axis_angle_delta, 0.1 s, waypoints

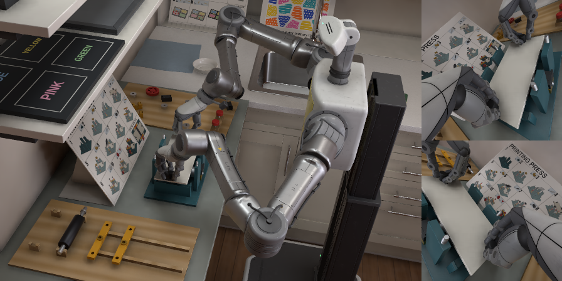R 536 72 106, 0 0 -100, 90 44 0, 8, tips 17 38 134, 25 62 135, 6 63 135, -11 57 132. L 537 293 106, 0 0 -100, -78 63 0, 8, tips 16 -38 134, 25 -62 135, 7 -62 135, -11 -57 132. Base. Camera 233 1570 1235, 11 -79 -60, -98 -19 6

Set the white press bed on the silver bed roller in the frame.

right position: -0.1 -0.1 0.0; rotation: -0.63 0.62 0.46 0.3; gripper: 0.0; thumb: -0.5 1.3 -0.5; index: -0.1 -0.7 -0.2; middle: 0.1 -0.3 -0.1; ring: 0.0 0.1 0.0
left position: 0.0 0.0 0.0; rotation: -0.77 -0.26 0.59 0.4; gripper: 0.0; thumb: -0.3 -1.3 -0.4; index: -0.1 0.7 -0.3; middle: 0.0 0.4 -0.2; ring: 0.0 -0.1 0.0
base: 0.0 0.0 0.0
